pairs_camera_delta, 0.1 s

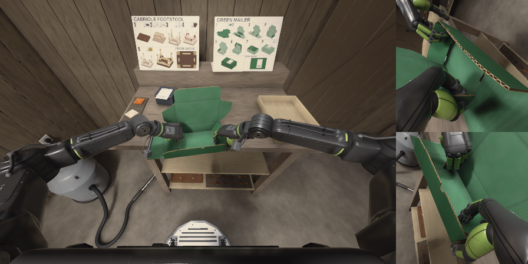R 115 61 611, 0 65 76, -72 -53 45, 46, tips 15 17 124, 24 77 126, 6 80 125, -10 41 66, -22 39 60. L -106 33 672, -2 23 97, -100 2 -2, 0, tips 11 -38 123, 22 -49 124, 5 -49 123, -10 -43 56, -22 -42 51. Base. Head 0 49. Camera 1409, 0 -66 -75

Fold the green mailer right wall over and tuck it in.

R: position x=+6 y=-4 z=+5 rotation rx=-0.5 ry=-5.9 rz=-6.8 grip=-1 thumb thumb_x=+0 thumb_y=+2 thumb_z=+0 index index_x=+0 index_y=-1 index_z=+0 middle middle_x=+0 middle_y=+1 middle_z=+0 ring ring_x=+0 ring_y=+0 ring_z=+0 little little_x=+0 little_y=+0 little_z=+0 | L: position x=-2 y=+8 z=+9 rotation rx=-1.0 ry=-0.4 rz=+0.4 thumb thumb_x=+10 thumb_y=-40 thumb_z=-24 index index_x=-4 index_y=+18 index_z=-10 middle middle_x=-1 middle_y=+17 middle_z=-11 ring ring_x=+0 ring_y=+0 ring_z=+0 little little_x=+0 little_y=+0 little_z=+0 | base forward=+0 left=+0 turn_left=+0.0 | head pan=+0.1 tilt=-0.1
